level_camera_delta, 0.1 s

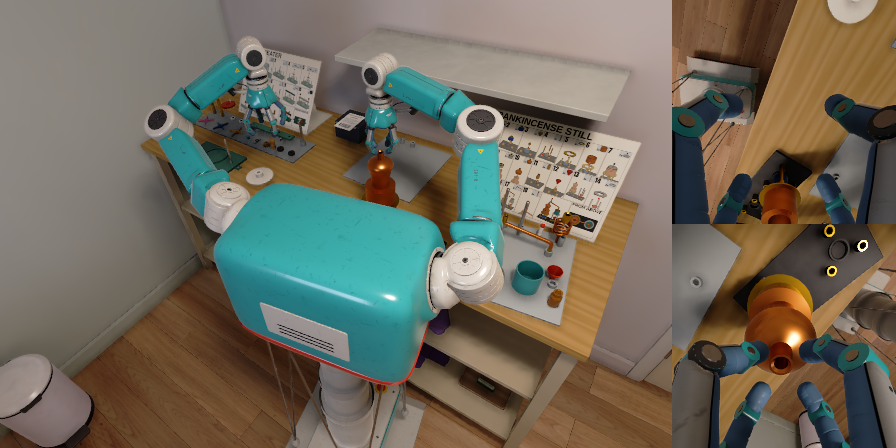R 76 653 966, 1 100 -3, -72 -1 -69, 35, tips 0 -24 123, 24 0 123, 0 24 123, -24 0 123. L -251 622 1063, 0 100 0, -51 0 86, 80, tips 0 47 123, 47 0 123, 0 -46 123, -47 0 123. Base. Camera 1798, -5 70 71, 100 8 0

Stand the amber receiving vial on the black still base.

R521478481501495500501t500500500i500500500m500500500r500500500 L501500500500500500501t500500500i500500500m500500500r500500500 B500500500
